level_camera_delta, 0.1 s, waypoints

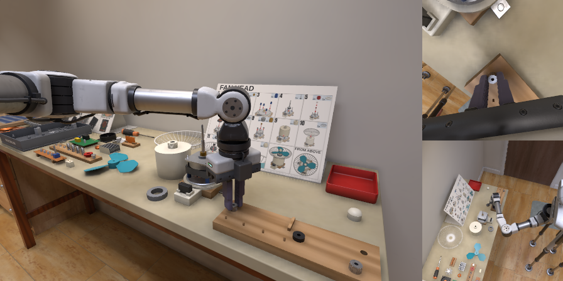R 44 300 448, 0 100 1, 89 -1 46, 16. Base. Camera 1140, -1 32 95, 100 3 0

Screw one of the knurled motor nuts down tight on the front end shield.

R497483501500500501484 B500500500
